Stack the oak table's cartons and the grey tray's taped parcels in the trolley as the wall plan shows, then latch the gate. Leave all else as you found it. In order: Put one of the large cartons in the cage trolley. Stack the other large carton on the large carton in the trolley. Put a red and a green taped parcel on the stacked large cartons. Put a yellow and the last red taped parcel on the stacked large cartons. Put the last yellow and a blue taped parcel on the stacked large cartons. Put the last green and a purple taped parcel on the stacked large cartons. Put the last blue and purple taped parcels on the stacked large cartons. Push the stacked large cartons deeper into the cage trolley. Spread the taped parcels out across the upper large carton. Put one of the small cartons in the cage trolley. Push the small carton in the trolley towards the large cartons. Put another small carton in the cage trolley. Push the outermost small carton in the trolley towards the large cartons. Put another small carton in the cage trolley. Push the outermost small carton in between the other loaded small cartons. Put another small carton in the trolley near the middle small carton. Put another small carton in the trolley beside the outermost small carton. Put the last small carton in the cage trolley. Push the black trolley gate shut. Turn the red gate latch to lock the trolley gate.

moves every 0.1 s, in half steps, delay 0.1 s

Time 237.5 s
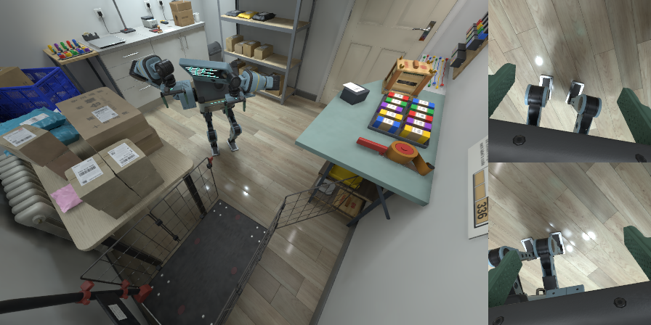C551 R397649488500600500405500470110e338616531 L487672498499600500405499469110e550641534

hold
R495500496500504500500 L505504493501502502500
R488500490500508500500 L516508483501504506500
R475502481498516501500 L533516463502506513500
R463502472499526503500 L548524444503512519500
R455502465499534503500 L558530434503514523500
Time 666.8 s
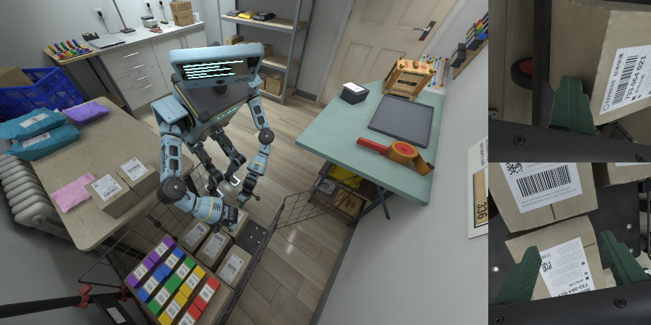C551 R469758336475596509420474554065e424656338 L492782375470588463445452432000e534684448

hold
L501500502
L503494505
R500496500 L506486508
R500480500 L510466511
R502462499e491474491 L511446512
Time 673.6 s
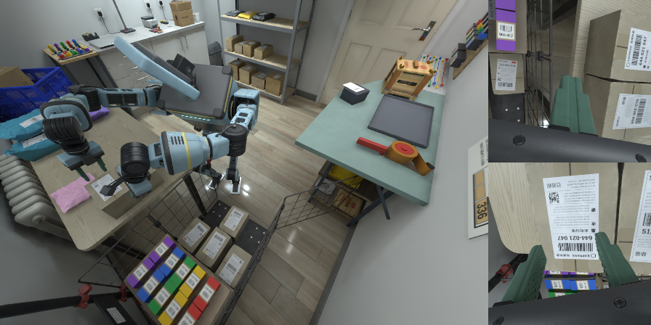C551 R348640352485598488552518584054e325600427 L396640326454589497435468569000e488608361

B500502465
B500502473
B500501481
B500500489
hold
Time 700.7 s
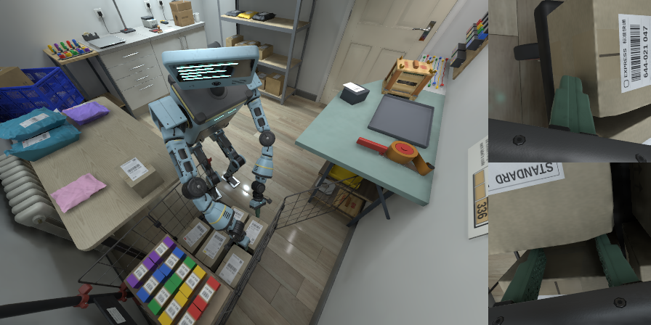C551 R495782314511598485419517555054e439678354 L521783359499581442426460445000e535685445

R498452501 L501452502
R499436503 L499434503
R499420503503502501500e468438456 L496420500501502502500
R498412505504506503500e473434460 L491412500505506504500
R499408507507508505500e475438468 L486404498507508505500e548418480
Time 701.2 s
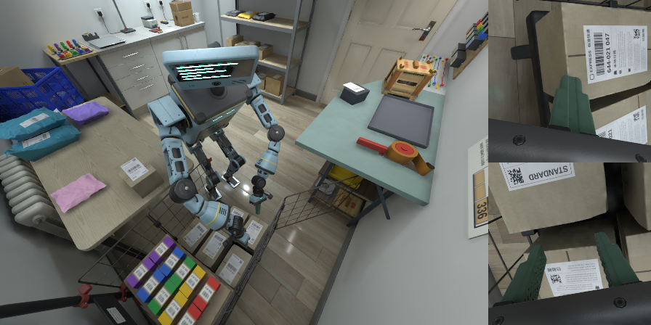C551 R494765314510598485419517556054e431667344 L521766359498581442426460446000e548677446

R502406508508510507500e480444474 L483400497507510505500
R502404508508510507500e485446479 L481400498510512506500
R503402510508510507500e486446482 L481398498511512508500
R503402510507510505500e486448485 L480398497510512506500
R500404509507510505500e486448487 L480400497510512506500
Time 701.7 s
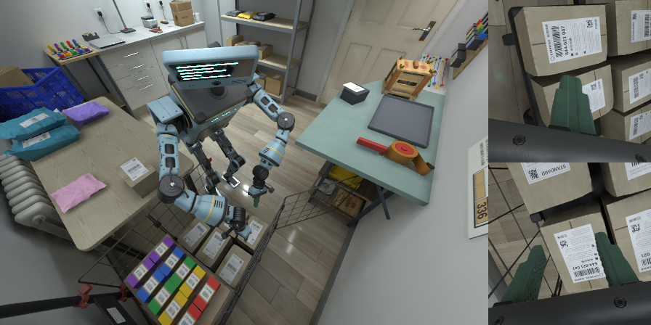C551 R494739317504600491424509564054e425650337 L516738359488585449423459450000e558653441

R502402508508510507500 L480396497508512507500
R503400510508510507500 L480396497508512507500
R503402510508510507500 L480398497511512508500
R502402508508510507500 L479396495509512509500
R502404508508510507500e504452498 L480398497508512507500
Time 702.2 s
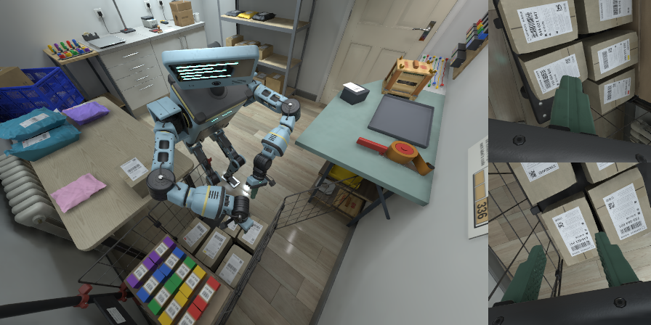C551 R494711320497600498430500572054e423637334 L510709358477588458421458456000e561632440

R503402510508510507500e504450500 L481398498510510506500
R502402513508510507500e505456502 L483398497510510506500
R502406513508510507500e506458504 L488400499508512507500
R507412519507510505500 L507408505508512507500
R511420530508510507500 L530420514508512507500
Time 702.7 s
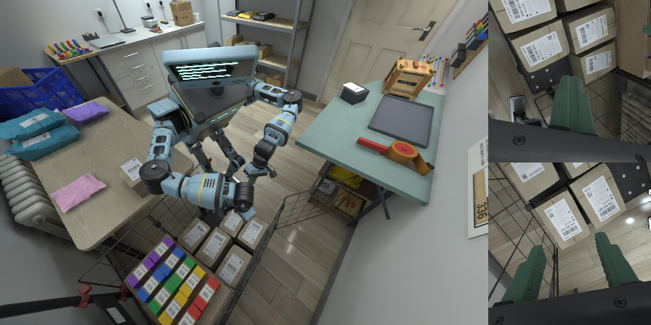C551 R495685323492599506438490578054e424625334 L506681358467589468419456461000e561621441

R514426540508510507500 L552430523509512509500
R516432548508510507500 L570440532511512508500
R517436552508510507500 L578444534510510506500
R517436552508510507500e526466511 L581442535510510506500
R517436552508510507500e526464516 L581442535510512506500
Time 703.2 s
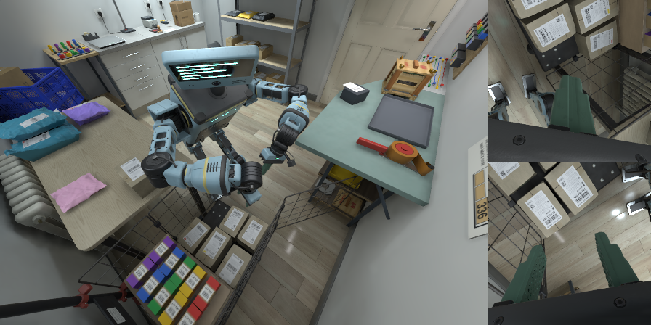C551 R499663337486598515447480583054e430615337 L525661366457589481418454466000e569616450

R517436552508512507500e528466515 L580442533509512509500
R517436552508512507500e523456519 L581444535511512508500
R519434551508510507500e525452523 L580442533510512506500
R517438550507510505500e526462520 L575444533507512505500
R514446545507508505500 L569450530507510505500
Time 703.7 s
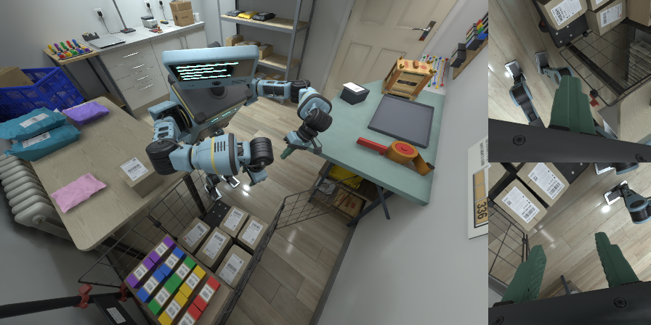C551 R503647350482596523457472586054e436605341 L545646375450586493418450471000e572614454

R512458532506506504500 L552464523507508505500
R509472522504504503500e511482512 L533476512505506502500
R503488510e505482509 L514490506
Re499494503 L504498503
R500500500
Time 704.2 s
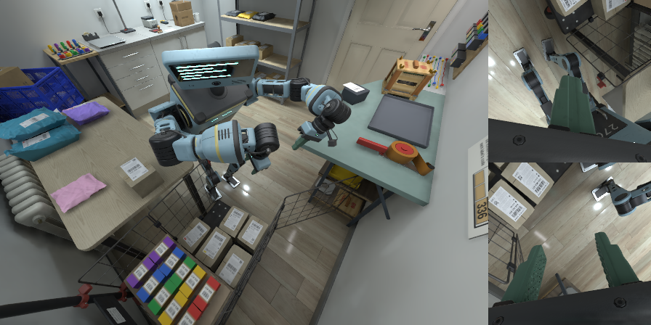C551 R505639356481594527461468586054e440600345 L555639380448585499418449474000e570611454

hold
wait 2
R500502500
Re500498500 L499502498e498494501
Re500494500 Le498490501
Re500490500 Le498490501
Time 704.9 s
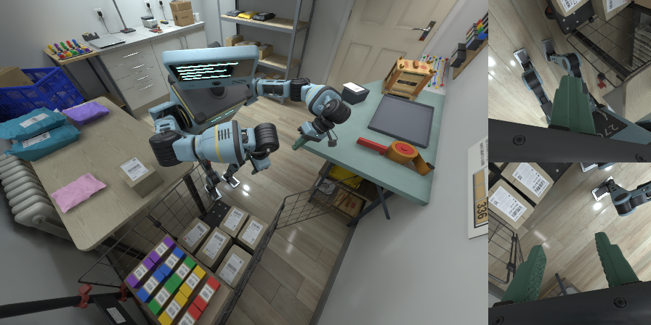C551 R505639356481594527461468586054e440600345 L555639380448585499418449474000e570610454

R500502500e497488499 Le499490503
Re497486499 Le499488503
Re498484501 L502502499e499484503
Re498484501 Le499486503
Re500484500 L501502502e500484504
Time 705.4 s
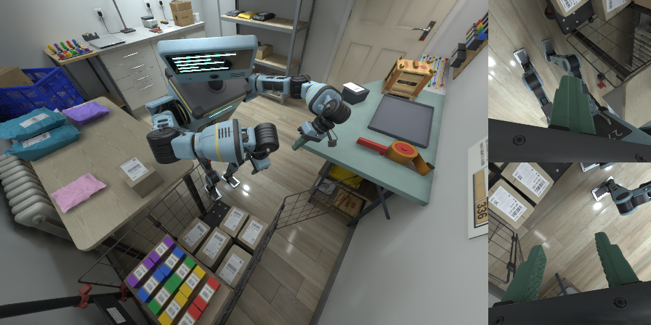C551 R505639356481594527461468586054e439596345 L555639380448585499418449474000e570607454

R500502500500502500500e497482499 Le499482503
Re497480499 Le498482501
Re498478501 Le496482502
R500500500e500478500 Le496482502
Re500480500 Le496480502
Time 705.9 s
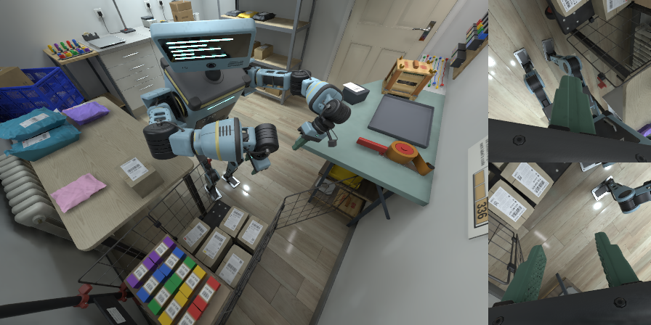C551 R505639356481594527462468587054e439591345 L555639380448585499418449474000e569602455

Re501476502 L498500501e496478500
Re501476502 Le496478500
R500500500e501476502 L500500500e493476499
Re501480502 Le495480498
Re501484502 Le496486497
